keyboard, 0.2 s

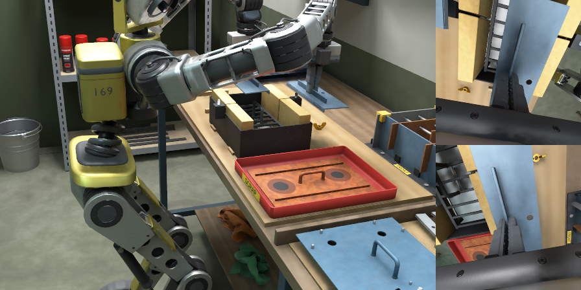R 258 426 1271, -3 100 -1, 95 3 30, 4. L 95 427 1386, 3 100 1, -95 3 -31, 4. Base. Camera 601, 1 43 91, 100 -2 0

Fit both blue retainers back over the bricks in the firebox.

R> a27 w31 l1 x4 L> a22 s42 j1 x4
